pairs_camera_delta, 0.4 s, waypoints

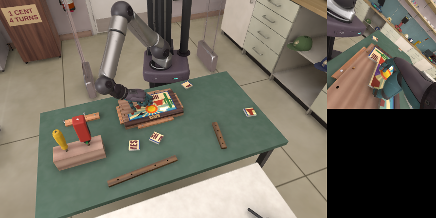R -108 -18 1102, 18 63 76, 93 -36 8, 61, tips 15 8 124, 24 84 125, 7 83 125, -10 41 65, -21 39 59. Base. Camera 1675, 0 -69 -73

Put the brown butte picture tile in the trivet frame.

position x=-8 y=-1 z=-5 rotation rx=+0.0 ry=+0.1 rz=-0.1 grip=-2 thumb thumb_x=+0 thumb_y=+3 thumb_z=+0 index index_x=+0 index_y=+0 index_z=+0 middle middle_x=+0 middle_y=+0 middle_z=+0 ring ring_x=+0 ring_y=+0 ring_z=+0 little little_x=+0 little_y=+0 little_z=+0 | base forward=+0 left=+0 turn_left=+0.0
